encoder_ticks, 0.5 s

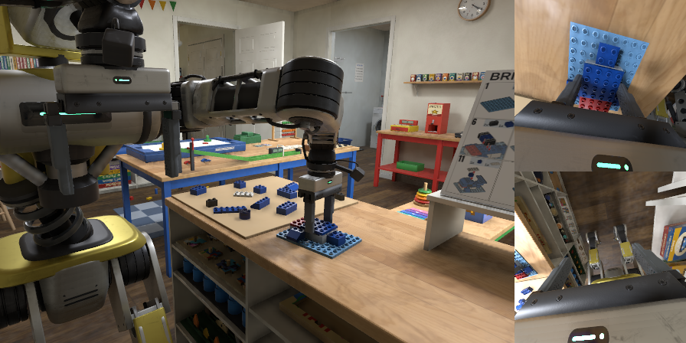R joints 109 11 -78 112 -67 97 -76, 278 18 1049, 0 0 -100, 0 -100 0, 110. L joints 97 5 108 125 -85 -71 56, 186 487 841, 1 1 -100, 10 -100 -1, 63. Torso joints 359. Base. Camera 676 -103 1144, -75 61 -23, 63 78 1
3286,2176,1165,3317,1288,3156,1181,110,3153,2102,3274,3472,1084,1241,2682,63,359,0,0,2048

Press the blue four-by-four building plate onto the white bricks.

3287,2175,1166,3314,1290,3158,1180,110,3148,2104,3283,3470,1088,1244,2681,53,358,0,0,2048
